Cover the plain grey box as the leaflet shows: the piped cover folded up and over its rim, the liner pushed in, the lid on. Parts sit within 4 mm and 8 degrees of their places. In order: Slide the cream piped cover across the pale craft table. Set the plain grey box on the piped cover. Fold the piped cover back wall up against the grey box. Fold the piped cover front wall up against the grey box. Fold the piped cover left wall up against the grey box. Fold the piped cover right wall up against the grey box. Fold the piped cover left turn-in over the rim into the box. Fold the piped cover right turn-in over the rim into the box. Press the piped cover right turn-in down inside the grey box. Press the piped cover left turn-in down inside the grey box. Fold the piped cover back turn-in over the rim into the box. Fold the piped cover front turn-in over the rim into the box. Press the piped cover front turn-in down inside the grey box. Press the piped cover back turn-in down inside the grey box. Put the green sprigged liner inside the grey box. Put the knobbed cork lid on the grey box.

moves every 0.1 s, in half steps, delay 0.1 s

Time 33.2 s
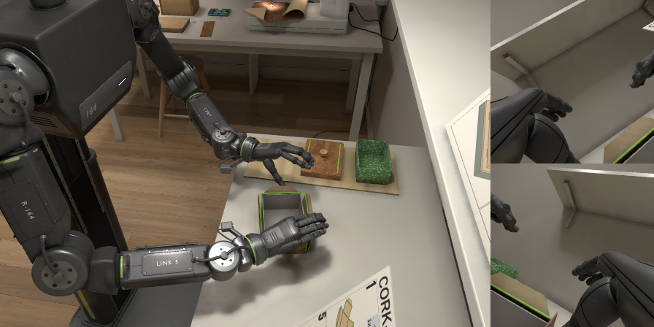C541 R528679397565560546565424506081t513489603i517588605m503590605r489590602l477588586e413657362 L526673434569560460441579516081t513511603i517412605m504410605r490410602l477414587e447654521

L497516465508488497500
R499500498 L498524480508488497500
R499500496t501501500 L498528494507488495500t503500500
R499496496 L497532502508490497500
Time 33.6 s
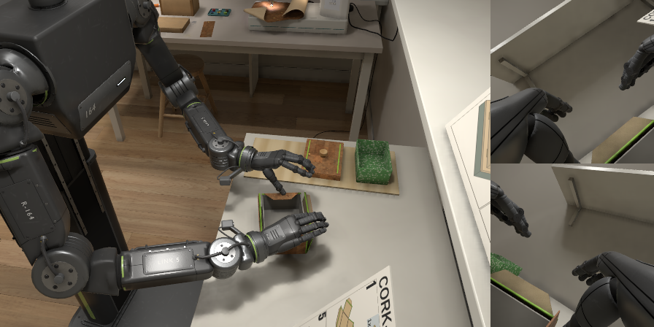C541 R528680397564562545566426508081t512489603i517588605m503590605r489590602l477588586e414656360 L526674429572560467441579516081t511510603i517412605m504410605r490410602l477414587e447657514

R499492496 L497528502507490495500
R500484493496498501500 L497492495509490496500t499503499e499504481
R502476489492496503500t500499500 L497454495509488496500e501502487
R502470489489496505500 L497448531508488497500
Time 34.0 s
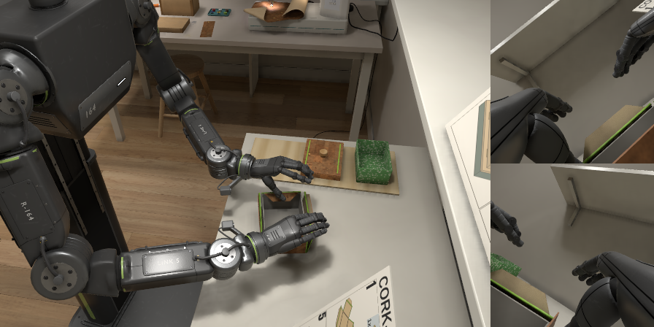C541 R528679396564562545566426508081t513490603i517588605m503590605r489590602l477588586e415655359 L526679429575560473442580515081t515509604i517412605m504410605r490410602l477414587e445659510

R500470490489496508500 L495472569508488497500
R500476500489494508500 L495510569t499500500
R499482508489494508500 L497536541
R500490517489494508500 L500538503
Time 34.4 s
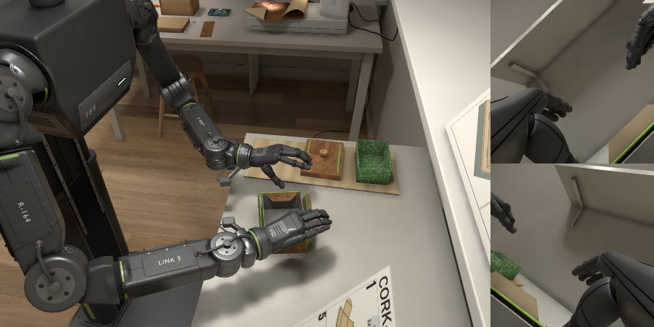C541 R529675395561567543568429515081t513489603i517588605m503590605r489590602l477588586e418649349 L526674436578560481442580515081t513511603i517412605m504410605r490410602l477414587e444657515

R500496517489496508500 L500528476
R501500522489496508500 L499514474
R500500527489494508500 L497504482
R498502536487494506500
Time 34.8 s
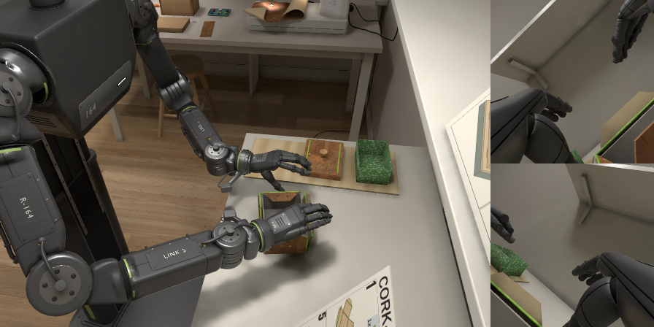C541 R529674397557572540571433521081t513489603i517588605m503590605r489590602l477588586e423642342 L526679435578560482442580515081t512511603i517412605m504410605r490410602l477413586e443658513

R498508543486494508500e554454486
R500516542486494508500e553460495
R501522536487494509500
R502528523489496508500 L500500503
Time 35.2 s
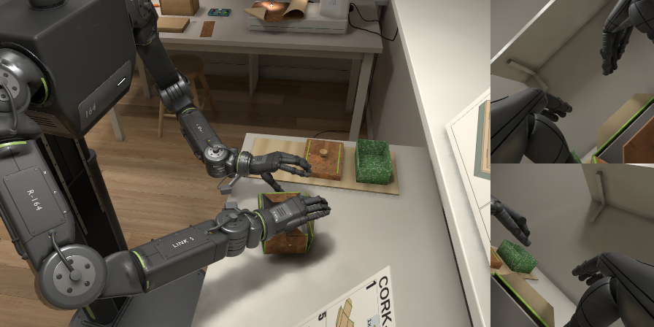C541 R529675403553577536573437528081t511489603i517588605m503590605r489590602l477588586e431635340 L526679434578560482442580515081t512511603i517412605m504410605r490410602l477413586e443659512

R500530510489496508500t502500500 L499498506t502500501
R501536504489496508500 L498490511
R501530504487494506500 L498480514t501500500
R502498510487494506500 L499468508
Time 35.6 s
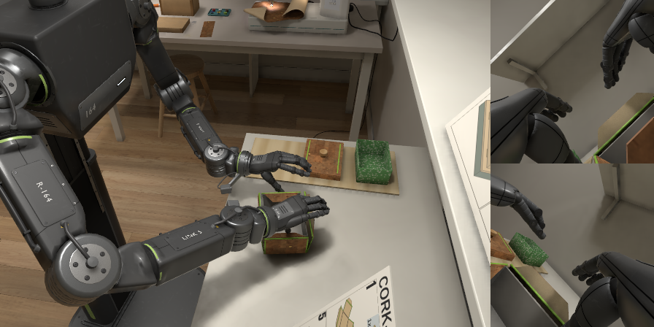C541 R529679406549581533574442532081t514491604i517588605m503590605r489590602l477588586e436631340 L526679434578560482442580515081t513511603i517412605m504410605r490410602l477413586e443658512

R503460515487494506500t496496499 L500460500t499500500
R499450513 L500464497
hold
hold
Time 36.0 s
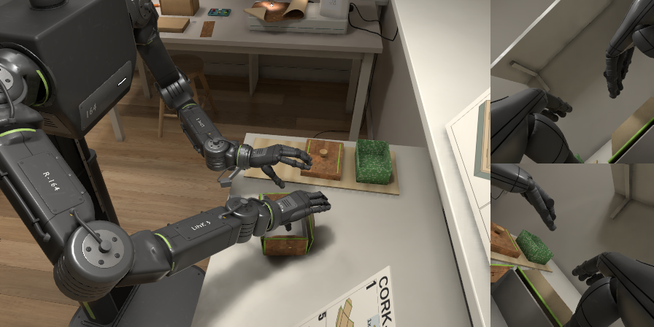C541 R530677408545585529576447539081t513489603i517588605m503590605r489590602l477588586e443623339 L526674435578560482442580515081t513511603i517412605m504410605r490410602l477413586e443658514

hold
hold
hold
hold
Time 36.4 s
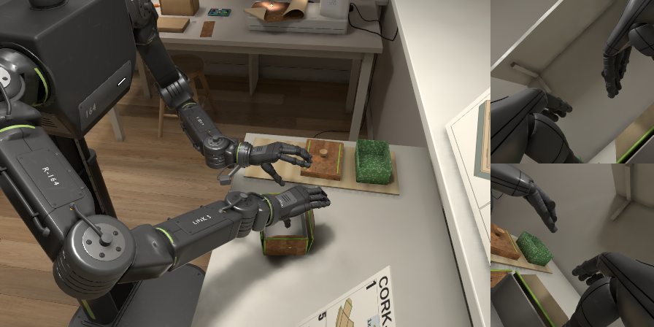C541 R529675408544585528576448540081t512489603i517588605m503590605r489590602l477588586e444620338 L526672435578560482442580515081t512511603i517412605m504410605r490410602l477413586e443658514

R498498501
hold
R500498503
L498498501
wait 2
R498490497508506497500t500503501i500497501m500497500r500497500l500498501 L496488505492502499500t500497501i500503501m500503500r500503500l500503501
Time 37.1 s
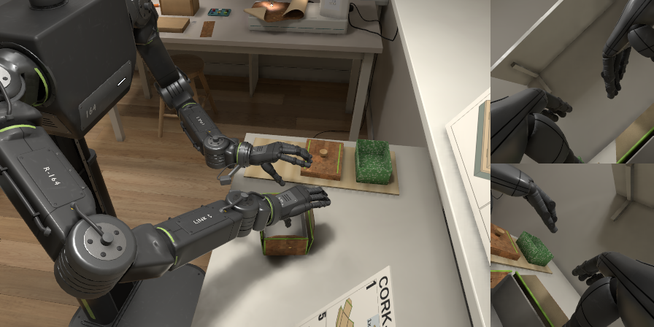C541 R530675408544585528576448540081t512489603i517588605m503590605r489590602l477588586e444620338 L526672435578560482442580515081t512511603i517412605m504410605r490410602l477413586e443658514

R498482494517512496500t500508502i500492501m500492500r500491500l500494503 L492480510483504500500t500492501i500508501m500508500r500509500l500507504
R498488490527518493500t500511501i500488500m500488500r500489500l500492504 L490482517472506498500t500488501i500512500m500512500r500512500l500510505e498490528
R498498490533524491500t500512500m500488500r500489500e442580514 L488492521463508496500t500488500m500512500r500511500l500511503
R497508485539528490500t500510500m500488500r500489500l500494503e429598531 L487500524458510495500t500489500m500512500r500511500l500507502
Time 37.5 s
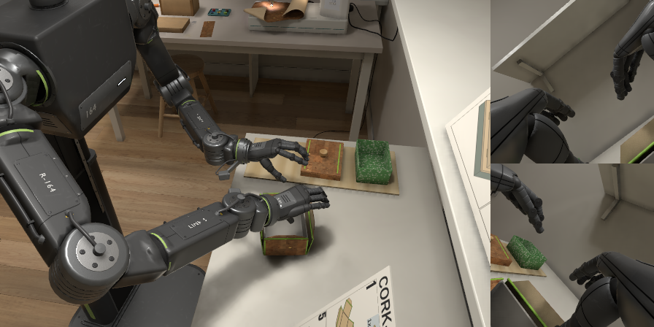C541 R530673408547582533577443530067t512499605i517576607m503580605r489580602l477581589e441624338 L525670437578557475443582509066t513501605i517424607m504420605r490420602l477422591e443657516

R497514482541530488500t500511500i500494499m500488500r500489500l500492502 L487506524455510495500t500495500i501501499m500505500r500505500l500504500
R499516481542530487500t500507500i500497500m500493500r500493500l500492501 L486508525453510496500t500494500i500506500m500505500r500505500l499500499
R496518481541532488500t501508500i500494501m500500499r500495500l500492500 L486510525454508498500i500503500m500501500r500503500l499499499
R493520480542534490500t500501500i500498500m500498500r500498500l500499500 L486508522454508498500t501487499i500507500m500503499r500503500l499498498
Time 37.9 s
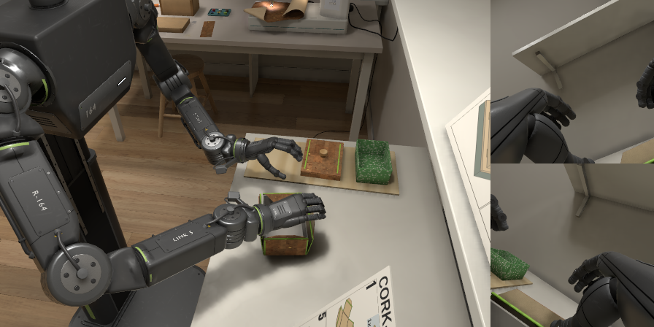C541 R530675406557570542576435505047t512510605i517571605m503568605r489569602l477571592e430639343 L523670440578547458445583491051t512492604i518428605m504429605r490429602l478432593e442655521

R493520480541536493500t500503500i500495500m500497500r500497500l500497500 L487510519456506499500t500497500i500502500m500501500
R491522480539538497500i500495500e434572598 L487510516456504504500t500502500m500501500
R487520482537538501500t500510499i500495500e448552583 L489512512457500508500
R485516486535540505500t500501500i500498500m500499500l500499500e462536561 L490512507459496512500l500499500
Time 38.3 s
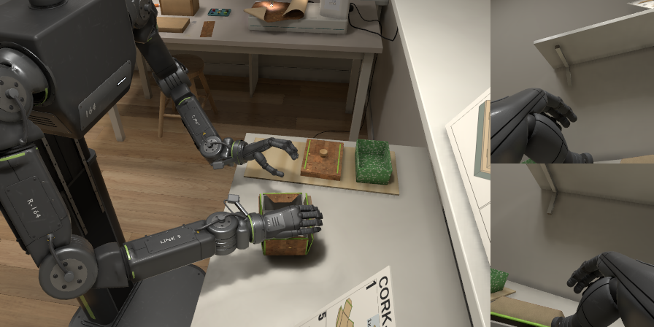C541 R530677403566560545573434480040t513513605i517566605m503566605r489566602l477568592e417654358 L522672442576537447444579476043t513487604i518432605m504431605r490430602l477430592e441654523

R485512489535540507500t500499500e470524548 L491514501463494516500
R481510491532542514500 L490514497466492521500
R480510492530542518500 L493514493467490526500
R478510493526540523500 L495514489471488528500
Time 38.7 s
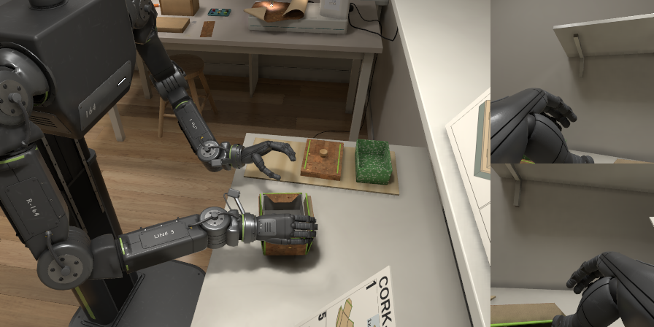C541 R528679401574555540567445450037t513515605i517564605m503565605r489565602l477567592e412658366 L520674443575531441438566457046t513490604i517431605m504431605r490430602l477429592e439656521

R478508496523540526500 L494514485474486533500
R476506497522538528500 L496516481476484536500
R474504498520536532500 L498516480480482538500
R473504500519536533500 L498514477482482540500
